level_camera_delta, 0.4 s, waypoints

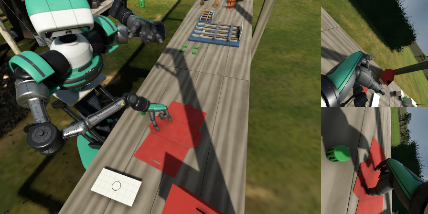R -10 701 537, 34 85 -40, 76 0 65, 44, tips 13 7 126, 14 87 126, 6 43 72, -10 40 64, -21 39 58. L -64 321 644, 13 17 -98, -94 -29 -17, 72, tips 15 12 123, 16 -105 124, 6 -44 74, -10 -41 66, -22 -39 60. Base. Camera 1537, -3 74 68, 100 3 0

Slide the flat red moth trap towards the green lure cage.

R482503511500500502497t502501500i501499500m500500495r500500496l501501497 L500500500500500500499t500500500i500500500m501500501r500501500l501500500 B500500500
